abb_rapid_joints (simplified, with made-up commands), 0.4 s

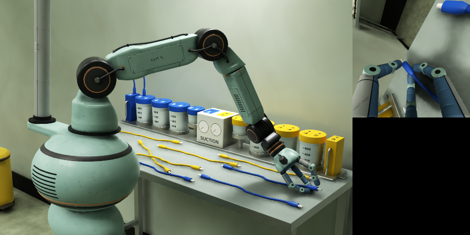R joints 37 66 85 -106 35 -27, 435 -528 20, 5 -77 -64, 3 64 -77, 23, tips 0 -31 146, 11 7 146, -12 7 147. Torso joints 315. Base. Camera -991 -1172 676, 73 63 -27, 65 -76 0
MoveAbsJ [36.9,66.2,84.6,-106.1,35.2,-27.4], v10, fine, tool0;
g_MoveTo 23.1;
Set_thumb [0.0,-31.4,146.5];
Set_index [11.3,6.8,146.0];
Set_middle [-12.4,6.7,146.6];
Set_torso [315.0];
Set_base [0.0,0.0,0.0];

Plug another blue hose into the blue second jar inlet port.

MoveAbsJ [41.1,64.2,95.0,-145.2,38.3,24.1], v400, fine, tool0;
g_MoveTo 7.6;
Set_thumb [0.0,-19.7,144.6];
Set_index [5.5,3.0,143.1];
Set_middle [-5.4,2.9,142.7];
Set_base [0.0,0.2,0.0];
